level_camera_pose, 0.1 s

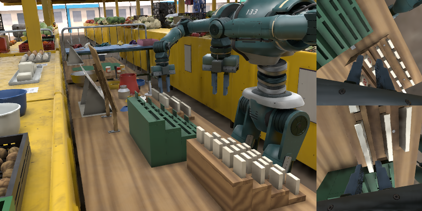R 16 357 1461, 5 99 -16, 95 0 30, 26. L 199 258 1008, 1 100 10, 88 3 -46, 25. Base. Camera 516, -1 29 96, 100 5 0
R504589615505599484595500530026 L550564502501600510588503454025 B500500500

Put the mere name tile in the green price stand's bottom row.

R504590615 L554570492501599511595503468025
